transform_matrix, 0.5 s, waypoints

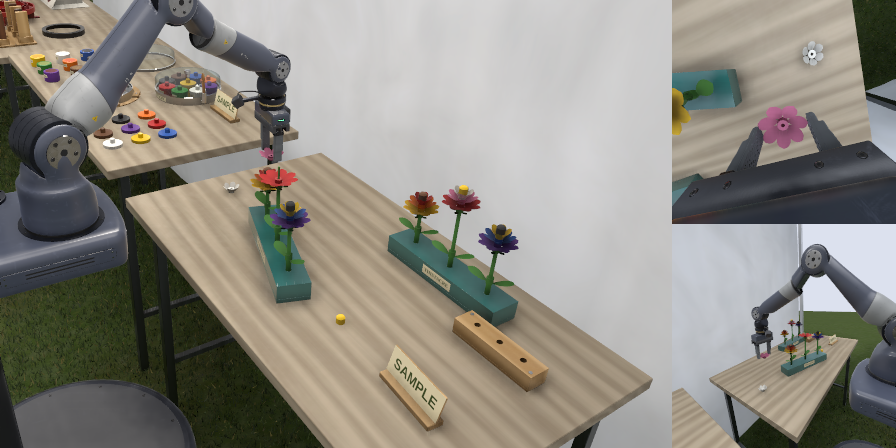R 609 120 147, 1 1 -100, 8 100 1, 63. Base. Camera -164 -1253 876, 50 70 -51, 83 -55 6
matrix: -0.997 0.077 0.012 0.609 0.077 0.997 0.011 0.120 -0.011 0.012 -1.000 0.147; gripper: 0.063
base: 0.000 0.000 0.000

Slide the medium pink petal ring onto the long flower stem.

matrix: -0.998 0.059 0.009 0.562 0.059 0.998 0.007 -0.042 -0.009 0.007 -1.000 0.234; gripper: 0.060
